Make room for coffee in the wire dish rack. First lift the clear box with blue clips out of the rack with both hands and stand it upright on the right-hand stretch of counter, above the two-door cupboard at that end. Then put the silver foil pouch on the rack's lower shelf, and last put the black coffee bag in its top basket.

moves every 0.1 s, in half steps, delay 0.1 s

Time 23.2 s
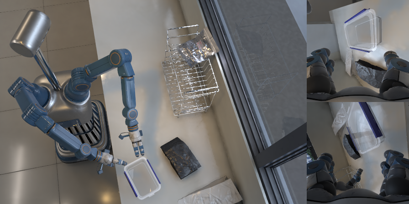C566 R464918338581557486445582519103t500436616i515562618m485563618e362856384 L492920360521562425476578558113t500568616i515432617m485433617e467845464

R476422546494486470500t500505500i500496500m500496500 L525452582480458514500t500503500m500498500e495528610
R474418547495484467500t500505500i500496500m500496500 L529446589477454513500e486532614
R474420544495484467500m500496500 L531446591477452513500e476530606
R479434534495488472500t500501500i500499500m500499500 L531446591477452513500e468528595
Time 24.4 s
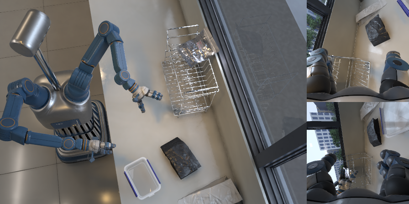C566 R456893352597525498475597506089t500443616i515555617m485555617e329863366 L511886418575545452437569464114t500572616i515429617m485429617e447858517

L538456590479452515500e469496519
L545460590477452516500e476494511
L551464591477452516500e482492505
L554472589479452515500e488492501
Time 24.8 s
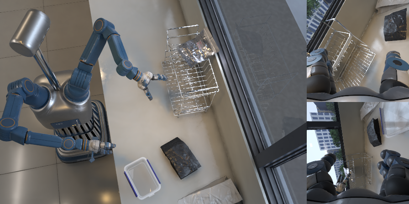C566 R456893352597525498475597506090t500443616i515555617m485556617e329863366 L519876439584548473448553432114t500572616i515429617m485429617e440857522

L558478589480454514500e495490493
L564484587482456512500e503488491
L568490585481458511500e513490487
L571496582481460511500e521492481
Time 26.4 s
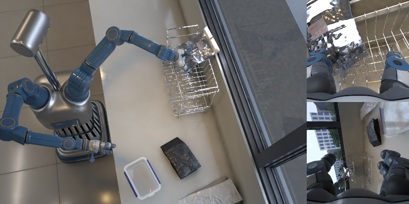C566 R456893352597525498475597506090t500443616i515555617m485556617e329863366 L566884485574566517509515402114t500572616i515429617m485429617e457861510

hold
hold
hold
L481474496
L457450493
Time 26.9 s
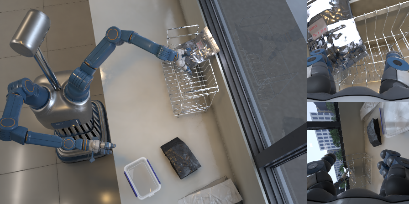C566 R456893352597525498475597506090t500443616i515555617m485556617e329863366 L565884485573566517509515402114t500572615i515429617m485429617e456860510

L429446493499500503500
L410456496499500506500e443472527
L400472499498500508500
L393488500497500509500
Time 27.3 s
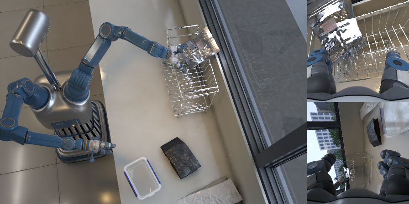C566 R456893352597525498475597506090t500443616i515555617m485556617e329863366 L551874484573567517509515402114t500572615i515429617m485429617e447854514

L395506502498502511500
L403528503498502511500e442512540
L427560506498500511500e458524538
L454588507497500509500e474530533
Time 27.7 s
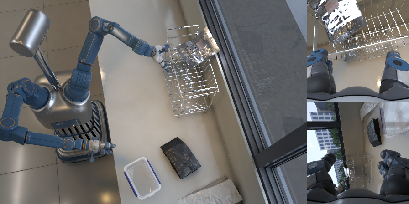C566 R456893352597525498475597506090t500443616i515555617m485556617e329863366 L529875484568572515507514401114t500572615i515429617m485429617e433853522

L478604507498500508500e488534525
L494608509497500507500e502536521
L498608508499500506500e508536519
R499498503 L500608510499500506500e511538516
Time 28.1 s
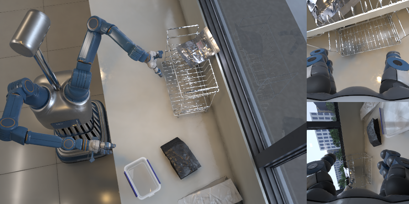C566 R456893352597525498475597506090t500443616i515555617m485556617e329863366 L523899486564576514506513401114t500572615i515429617m485429617e430862529

R506500515 L504608509499500506500e516542513
R514498531499498498500 L511606509498500504500e522546511
R522498553498496494500 L527602511499500503500e532548507
R526496567500498493500 L541596513499500503500e543550499
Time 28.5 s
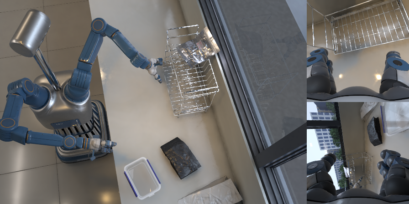C566 R458893355597525499475597506090t500443616i515555617m485556617e330864365 L524920487561578513506513401114t500572615i515429617m485429617e433870531

R530496572500498493500 L557586516e548556496
R532494575497496492500 L570574517e550558492
R533496577499496491500 L561564514
R532496578499496491500 L546556510
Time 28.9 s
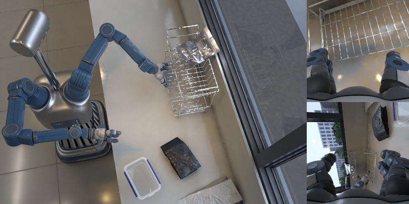C566 R464892371598520501480598504090t500443616i515555617m485556617e334875362 L536940491560579513505512401114t500572615i515429617m485429617e444882530

R532494578499496491500 L526552506
R532494578499496491500 L508548504e511516495
R532496578499496491500 L490532500e504492495
R532496578499496491500 L472514495
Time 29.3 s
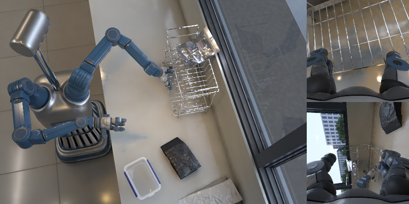C566 R471891388599513503487599503090t500443616i515555617m485556617e344886361 L542952492560579513505512401114t500572615i515429617m485429617e449889528

R532494578499496491500 L452502490
R532496578499496491500 L432504486
R530496576497498492500 L421504484
R529494575497498492500 L418504483e462494519
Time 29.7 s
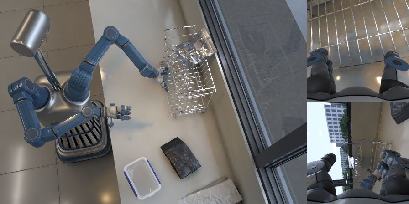C566 R478890405600507506493600502090t500443616i515555617m485556617e356894365 L534953490561578514507512401114t500570616i515429617m485429617e445886531

R528494568499496491500 L420506482t500503498e464496518
R523498559500496493500 L422506481e471476508
R517498542499498496500 L430506483t500504498e478462500
R510498525 L442506486
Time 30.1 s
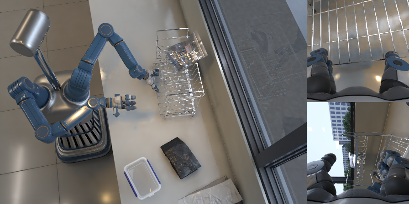C566 R484890420600501509499600500090t500443616i515555617m485556617e367899372 L518953487561578513508511401114t500570616i515429617m485429617e437883534

R503498512 L463506492t500504498
L481506496
L493504497t500503498
hold
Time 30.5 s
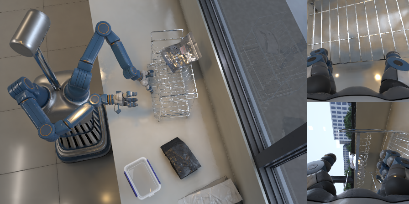C566 R486889424600500509500600500090t500443616i515555617m485556617e370899374 L510953485561578513508511401114t500572615i515429617m485429617e434880534

hold
hold
Rt500505500i500496500m500496500 L499478498
Rt500506500i500494500m500495500 L497452502502502503500t500501499
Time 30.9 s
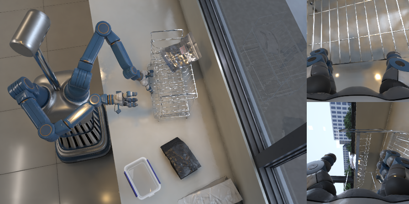C566 R486889424600501509499600500090t500443616i515555617m485556617e370899374 L510953485561579513507511401114t500572615i515429617m485429617e434880534

L477430506496498505500t500499500e456440496
Rt500506500i500494500m500495500 L452422508489496505500t500498501e425440500
Rt500506500i500494500m500495500 L440414512488494503500e405440500
R501500504t500506500i500495500m500495500 L443408512489492502500t500499501e400446496
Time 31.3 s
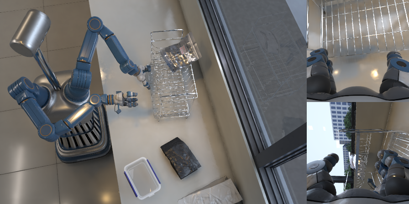C566 R486889424600500509500600500076t500450616i515548617m485550617e370899374 L502935487558581510510505401114t500572615i515429617m485429617e419865533

R511500524t500505500i500495500m500495500 L456402511492494498500e406458490
R523500547500502500500t500505500i500495500m500495500 L471394510494498495500e414470488
R534500571500504500500t500505500i500495500m500495500 L482390510497500492500e429480488
R540500587500506500500t500505500i500495500m500495500 L491388511499500491500e446486488
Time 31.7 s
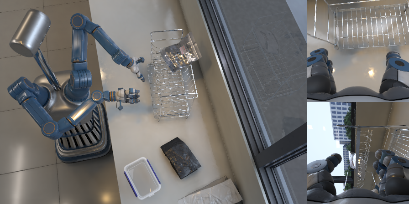C566 R490889433600500508500600500066t500456616i515543617m485545617e377899380 L494912489560579508512501401114t500572615i515429617m485429617e400858531

R545500590t500505500i500495500m500495500 L495388511500500490500e457490491
R548498584500504500500t500505500i500495500m500495500 L497388509501500487500e467492491
R551500567499504498500t500505500i500495500m500495500 L501388509501498487500e477492491
R556500549t500505500i500495500m500495500 L511392509501498484500e493488490
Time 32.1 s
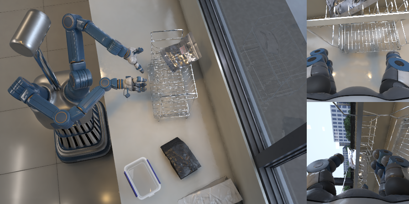C566 R499889450600500505500600500057t500460616i515539617m485541617e388898392 L493891491566575509513500401114t500572615i515429617m485429617e394856529

R562502530500502500500t500505500i500495500m500495500 L539406507502494482500e514478488
R565500516t500505500i500495500m500495500 L568426507501490477500
R560500510t500505500i500495500m500495500 L592460503502488474500
R548498506t500505500i500495500m500495500 L605490501501486473500
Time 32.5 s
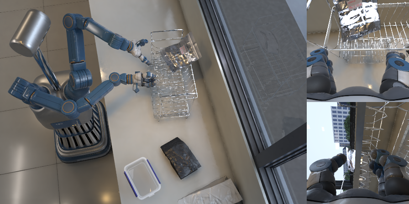C566 R513889456600500504500600500046t500465616i515534617m485536617e396897407 L504872492576564513518499402114t500572615i515429617m485429617e396851526

R527500501t500505500i500495500m500495500 L608508499501486473500e576472477
R509500499t500505500i500495500m500495500 L603516498502488474500e582480478
Rt500505500i500495500m500495500 L583514497501490480500e569486480
Rt500505500i500495500m500495500 L558510499500492486500
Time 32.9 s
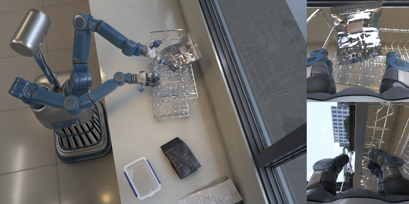C566 R518889457600500504500600500036t500471616i515529617m485531618e398896414 L526874492584550522527496404114t500572615i515429617m485429617e413844521

Rt500505500i500495500m500495500 L529504500
Rt500505500i500495500m500495500 L507502500
Rt500505500i500495500m500495500 L498500501501500497500
Rt500505500i500495500m500494500
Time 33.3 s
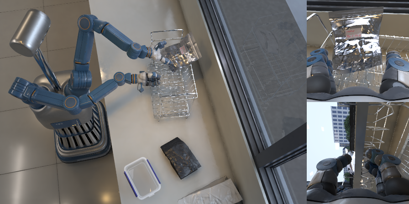C566 R518889457600500504500600500026t500476616i515524617m485526618e398896414 L532875492586546524529495405114t500572615i515429617m485429617e419843518

Rt500505500i500495500m500494500 L500500500500500500500
Rt500505500i500495500m500494500
Rt500505500i500495500m500494500 L500500500
Rt500505500i500495500m500494500
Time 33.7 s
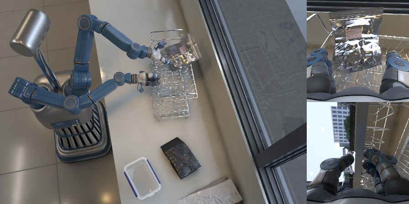C566 R518889457600500504500600500015t500481616i515519618m485520618e398896414 L532875492586545524529495405114t500572615i515429617m485429617e419843518

Rt500505500i500494500m500494500
Rt500505500i500493502m500492502
Rt500505500i500493502m500492502 L500502500
Rt500505500i500492501m500492500
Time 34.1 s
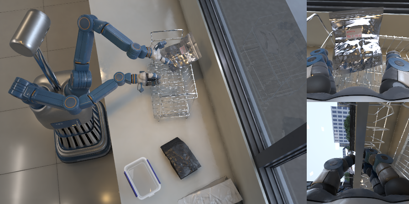C566 R518889457600500504500600500004t500487616i515514620m485514621e398896414 L532875492586545524530495405114t500572615i515429617m485429617e419843518

Rt500505500i500493499m500492498
Rt500504498i500494497m500495498
Rt500511492i500487492m500490494
Rt500517485i500481488m500482489 Lt500501500i500499500m500499500
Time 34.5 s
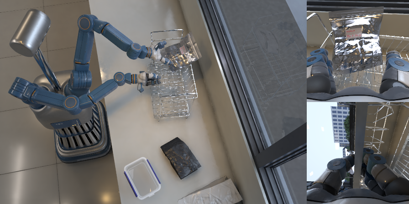C566 R518890457600500504500600500000t500489617i515512621m485512621e398896414 L532876492586545524529495405114t500572615i515429617m485429617e419843518

Rt500519484i500482488m500480487 Lt500507496i500494496m500494496
Ri500487492 Lt500513491i500486492m500487492
Rt500512491i499488493m501488492 Lt500517486i500482487m500482487
Rm502489493 Lt500515487i500484487m500484487
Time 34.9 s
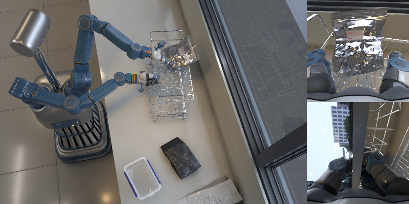C566 R518890457600500504500600499000t500498610i518501615m482501616e398896414 L532876492586545524529495405114t500579611i515422613m485422614e419843518

Rt500509493
Rt500510493m503490493
Rt500512492i497488492m503489492 Li500496496
Ri498488491m503489491
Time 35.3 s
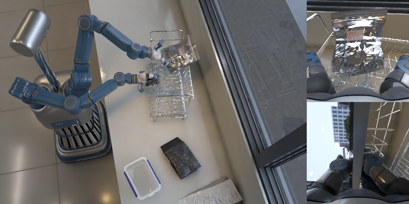C566 R518890457600500504500600499000t500499610i518501616m482500616e398896414 L532876492586545524529495405114t500590602i515412606m485412606e419843518

R497498499t500512491i498487490m503488491 L509504506
R497500499t500512491i497485489m504489492 L528516512499504503500
R500504500 L547528519498506504500
R500506500t500512490i497484488m505491493 L559536523498506504500e544520501
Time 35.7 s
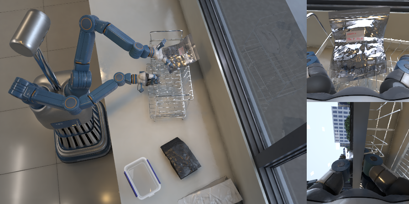C566 R518890457600499504501600500000t500501611i518501616m481499615e398897414 L536878494586547522528495404114t500591601i515411604m485412605e421844518

Ri497485489m505489492 L560534520499504503500e547522502
Rt500513489 L555530516e545520498
L547526512500502500500
L540524509
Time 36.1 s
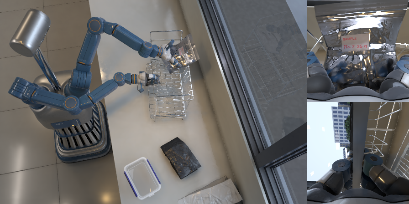C566 R518890457600499504501600500000t500501611i518501616m482500615e398897414 L549886498585548520526495403114t500591601i515410604m485412605e431848518

L529516507
hold
Lm500497496
L500500500m500496496
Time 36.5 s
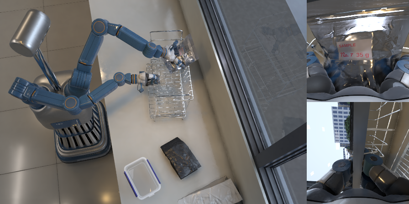C566 R518890457600499504501600500000t500501611i518501616m482500615e398897414 L554888499585548519525494403114t500591601i515410604m485411605e437850518

Ri496486489m506489492 Lm500496495
Lt500501499m500496495
Lt500496504i500503503m500504503
hold
Rt499514488i496484488m506490493
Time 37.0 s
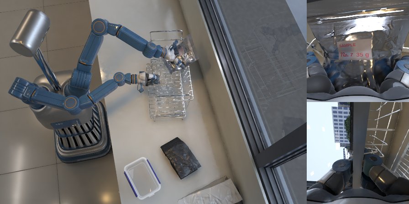C566 R518890457600499504501600500000t500501611i518502616m482500616e398897414 L554888499585548519525494403114t500591600i515410604m485410604e437850518

Lt500496504
Lt500496504
Lt500496504i500498498m500496496
Lt500495504i500496496m500494494
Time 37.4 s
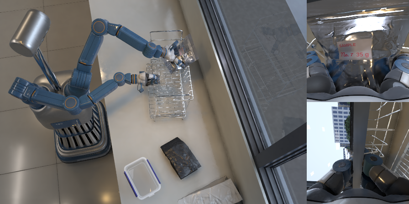C566 R518890457600499504501600500000t500501612i518501616m482500616e398897414 L554888499586548519525494403114t500587605i515413607m485415609e437850518

R500508500 Lt500495504
Lt500495504
Rt499514486m507491493 Lt500495503
Lt500495504
Lt500495503
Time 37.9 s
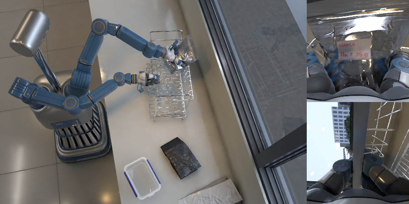C566 R518890457600499504501600500000t500501611i518501616m482501616e398897414 L554888499586548519525494403114t500581609i515411604m485412606e437850518

Lt500495503
Lt500495503
Lt500495503
Lt500495503
Lt500496503
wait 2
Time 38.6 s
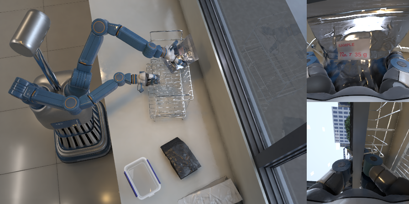C566 R518890457600499503501600500000t500501611i518501616m482500616e398897414 L554888499586548519525494403114t500575613i515410604m485411605e437850518

Lt500494503
Rt499515487i495485489m508491494 Lt500493502
hold
hold
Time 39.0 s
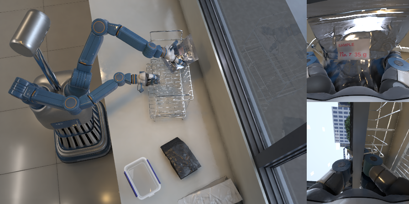C566 R518890457600499503501600500000t500501611i518501616m482500616e398897414 L554888499586548519525494403114t500572615i515410604m485411605e437850518

Rt499515486 Lt500494501
Lt500494501
Rt499515485m508492494 Lt500494501
Lt500494500
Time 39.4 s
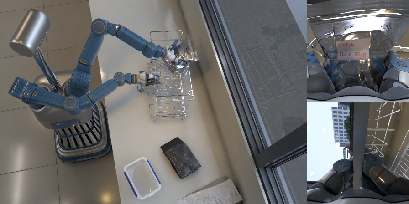C566 R518890457600499503501600500000t500501611i518501616m482500616e398897414 L554888499586548519525494403114t500567616i515410604m485411605e437850518

Lt500494500
Lt500494500
Lt500494501
Lt500493501
hold
Rt499515485 Lt500494501
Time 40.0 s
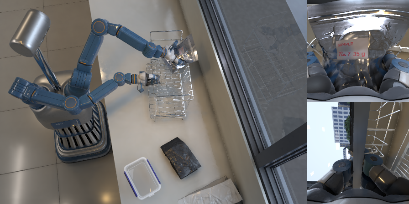C566 R518890457600499503501600500000t500501611i518501616m482501616e398897414 L554888499586548519525494403114t500561616i515410604m485410604e437850518

Rt499515485 Lt500494500
Rt499515485
Rt499515485 Lt500495500
Rt499515485m509492494 Lt500494500
Rt499515485 Lt500494500
Rt499515485
Rt499515485 Lt500499501
Rt499515485 Lt500491501i500504503m500504503
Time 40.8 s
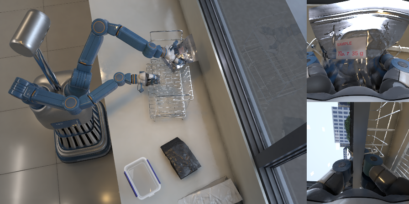C566 R518890457600499503501600500000t500501611i518501616m482501616e398897414 L554888499586548519525494403114t500554615i515410604m485410604e437850518

Rt499515485 Lt500482499i500509507m500509507
Rt499515485m509492495 Lt500475496i500513509m500513509
Rt499515485 Lt500478496i500512507m500512508
Rt498516485 Lt500479494i500515507m500516508
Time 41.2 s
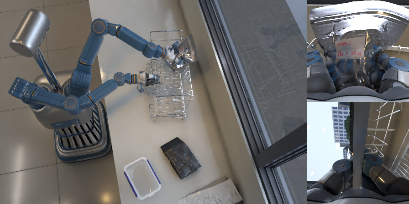C566 R518890457600499503501600500000t500501611i518501616m482501616e398897414 L554888499586548519525494403103t500544616i515418611m485417610e437850518

Rt499515486i496488491m502487490 Lt500478493i500523508m500524509
Lt500481494i500522507m500523508
Rt499515485i496486490m504489492 Lt500485495i500518504m500520505
Rt499515485m505491494 Lt500488496i500514502m499517503
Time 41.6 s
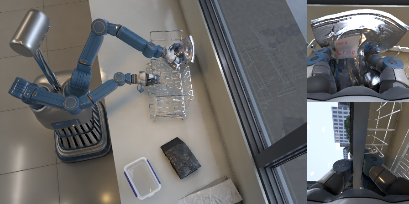C566 R518890457600499503501600500000t500501611i518502616m481499615e398897414 L554888498586548519525494403066t500525612i515438620m486435619e437850518

Li500511501m499515502
Lt500491496i500509500m499513501
Lt500491496
Rt499515485i495487490m505489492 Lt500491496i500506499m500510500
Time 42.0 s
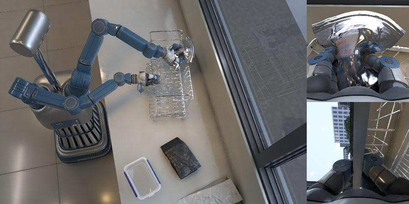C566 R518890457600499503501600500000t500502611i518501616m481500616e398897414 L554888498586548519525494403050t500520611i515449622m485446622e437850518

Lt500491496i500505499m500509499
Rt499515485 Lt500491496i500505499m500509499
Rt499515485 Lt500490496i500505499m500508499
Rt499516485m506490493 Lt500490495i500505499m500508499
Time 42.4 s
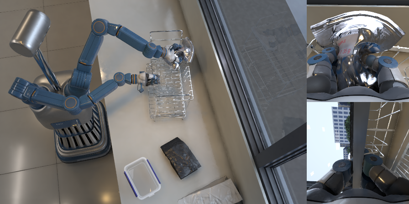C566 R518890457600499503501600500000t500501611i518502616m481500616e398897414 L554888498586548519524494403043t500518611i515453621m485450621e437850518

Rt499516485 Lt500490495i500505499m500509499
Rt499516484i495486489 Lt500489494i500506498m500509498
Rt499516484 Lt500489494m500509498
Rt499516484 Lt500488494i500506498m500509498
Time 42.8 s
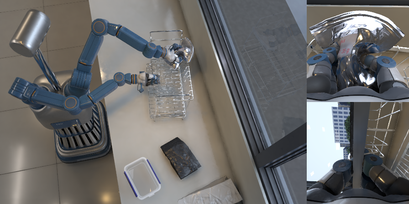C566 R518890457600499503501600500000t500501611i518502616m482500615e398897414 L554888498586548519524494403036t500514611i515457620m485454620e437850518

Rt499516484 L500502507t500484493i500510497m500513497
Rt499516484 Lt500484493i500510497m500514497
Rt498516484 Lt500483492i501511496m500514496
Rt498516484m506491494 L500502507t500483491i501511496m500515496
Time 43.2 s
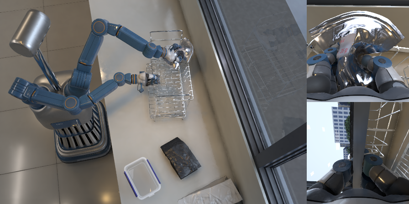C566 R518890456600499503501600500000t500502611i518502616m482500615e398897414 L554888498586548519524494403027t500509612i515461618m485458618e437850518

Rt498516484 L501500509t500483490i501511496m500514496
Rt498516484 Lt500483490i500511497m500514497
Rt498516484 Lt500483490m500513497
Rt498516483 L501502512t500483489i500511497m500513496
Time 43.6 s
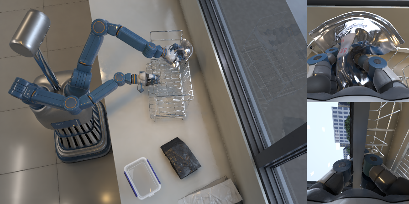C566 R518890456600499503501600500000t500502611i518502616m482500615e398897414 L554887498586548518524494403017t500503612i515465616m485462617e437850518

Rt498516483 Lt500483488i501511497m500514496
Rt498516483 L499502513i501512497
Rt498516483 L499502513501496502500m500515496
R500508500t498516483m507492494 L501502512t500485487i501512496
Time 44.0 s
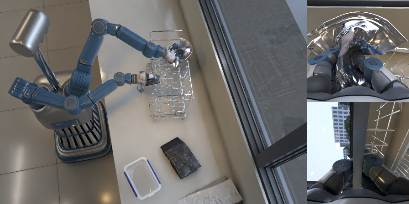C566 R518890457600499504501600500000t500502611i517502616m482500615e398897414 L554887498586548518524494403013t500500613i515466617m485463617e436850518

Rt498516483 Li501512496
Rt498516483 Li501512496m500515495
Rt498516484
Rt498516484
Rt498516484 Li501512496
Rt498516483
Rt498516483
Rt498516483
Rt498516483
Rt498516483
Rt498516483
Rt498516483
Rt498516483
Rt498516483
Rt498516483
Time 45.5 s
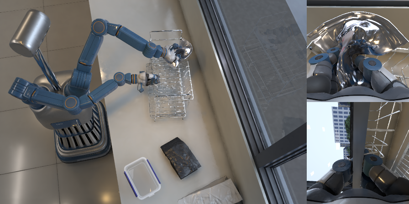C566 R518890457600499503501600500000t500502611i517501616m482500616e398897414 L554887498586548519524495403011t500499612i515467617m485464617e437850517

Rt498516483
Rt498516483
Rt498516483m507492495
Rt498516483
Rt498517483
Rt498517483
Rt498517483m508494496
Rt498517482
Rt498517482
Rt498517482
Rt498517482
Rt497517482
Rt497517482
Rt497517482
Rt497517482
Rt497517482
Rt497517482
Rt497517482
Rt497517482
Rt497517482
